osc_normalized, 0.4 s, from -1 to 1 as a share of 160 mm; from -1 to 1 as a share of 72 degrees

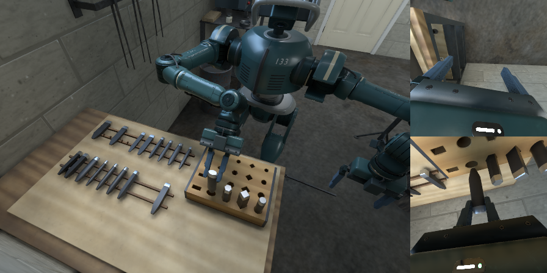R 578 53 169, 69 13 -71, -19 98 0, 28. L 379 420 114, 0 0 -100, 0 100 0, 110. Base. Camera 852 190 664, -58 -35 -74, -53 85 1

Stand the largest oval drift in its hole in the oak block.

[-0.010, -0.013, -0.148, -0.008, 0.001, 0.000, 1.00, 0.000, 0.000, 0.000, 0.000, 0.000, 0.000, -1.00, 0.000, 0.000, 0.000]
